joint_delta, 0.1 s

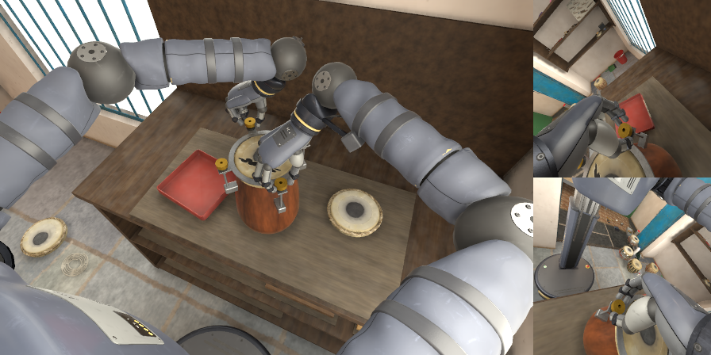R joints 90 30 -90 87 126 -84 -81, 469 -65 296, 0 -1 -100, -72 69 -1, 24, tips 19 27 125, 23 66 125, 5 67 125, -10 43 56, -22 42 51. L joints 97 2 -104 57 82 -112 142, 611 82 296, 0 -1 -100, 2 -100 1, 27, tips 15 -25 125, 24 -67 125, 6 -67 126, -10 -43 56, -22 -42 51. Torso joints 750. Base. Camera 143 -209 789, 53 29 -80, 43 -90 -4

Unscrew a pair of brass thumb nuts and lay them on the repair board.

R506574490598453651718498t501502500i500499500m500499500r500500500l501499501 L528567483657441588374500t500500500i500500500m500500500r500501500l501501501 T501 B500500500
